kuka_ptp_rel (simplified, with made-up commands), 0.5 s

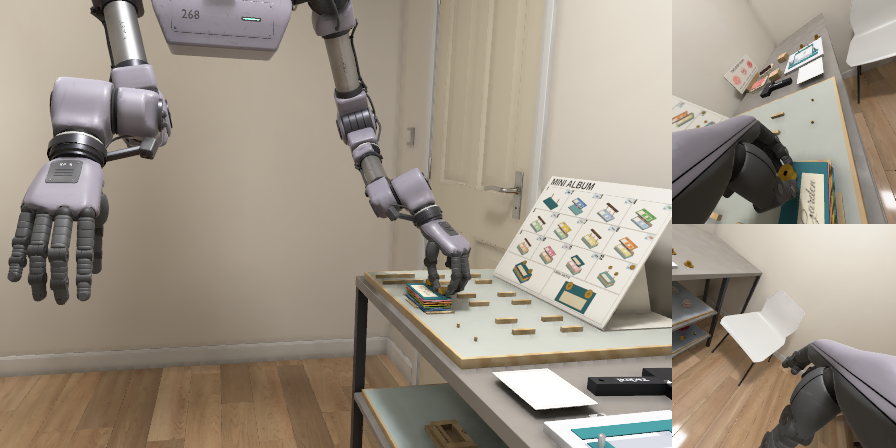R joints 21 -12 73 -14 -58 4, 607 -172 991, 0 0 -100, 100 0 0, 96, tips 15 -12 123, 26 105 124, 5 106 125, -16 106 122, -40 102 103. L joints -31 20 93 -15 -35 57, 269 441 864, -1 0 -100, -85 -52 0, 17, tips 15 -31 124, 22 -63 125, 5 -63 125, -12 -41 57, -27 -38 52. Torso joints 749. Base. Camera 1258 -31 1154, -96 23 -15, 23 97 3

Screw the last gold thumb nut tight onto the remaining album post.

L: PTP_REL {A1 -0.78, A2 14.24, A3 2.56, A4 61.13, A5 5.54, A6 -74.97}
L: GRIP(2.0)
L: SET_thumb({thumb_x -1.4, thumb_y 0.7, thumb_z 0.0})
L: SET_ring({ring_x -0.1, ring_y -1.2, ring_z -1.0})
L: SET_little({little_x -0.4, little_y -2.1, little_z -2.1})
